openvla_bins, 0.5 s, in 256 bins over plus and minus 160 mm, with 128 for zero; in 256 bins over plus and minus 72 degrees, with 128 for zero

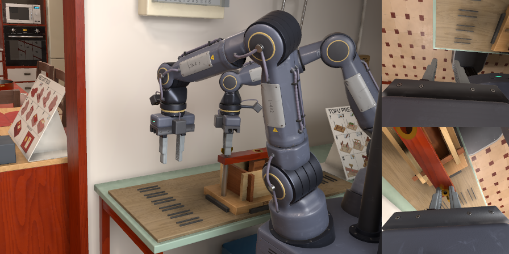R 115 74 1334, -5 97 26, 13 26 -96, 16. L -53 82 1129, -5 97 26, 85 -10 52, 37. Base. Camera 1402, 5 -97 -25

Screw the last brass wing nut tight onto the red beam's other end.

170 129 108 130 88 117 127 129 128 128 128 128 128 85 128 128 128
